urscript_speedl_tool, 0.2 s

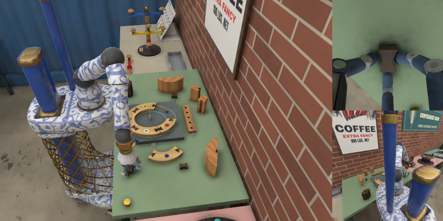R -195 1045 732, 0 100 0, 60 0 -80, 33, tips 0 -24 147, 21 12 146, -21 12 146. Base. Camera 1068, -1 67 74, 100 2 0

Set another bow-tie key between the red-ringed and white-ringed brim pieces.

speedl(in_tool([0.000, 0.000, 0.000, 0.00, 0.00, 0.00]), a=5)
rq_move(205)
set_thumb([0.000, 0.018, 0.002])
set_index([-0.013, -0.009, 0.002])
set_middle([0.014, -0.007, 0.001])
set_base([0.000, 0.000, 0.00])
